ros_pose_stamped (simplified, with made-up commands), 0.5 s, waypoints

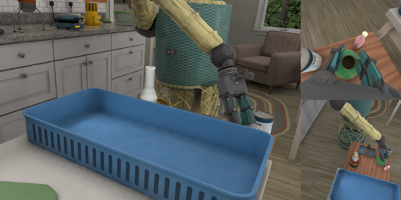R 610 463 101, 38 49 -78, 78 -62 0, 43. Camera 1442 584 441, -82 -46 -35, -50 86 5
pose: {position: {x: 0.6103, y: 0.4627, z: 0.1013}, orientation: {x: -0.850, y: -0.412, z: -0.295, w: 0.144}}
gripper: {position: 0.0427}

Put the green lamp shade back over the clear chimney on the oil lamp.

pose: {position: {x: 0.6312, y: 0.4274, z: 0.2269}, orientation: {x: -0.860, y: -0.390, z: -0.299, w: 0.137}}
gripper: {position: 0.0330}
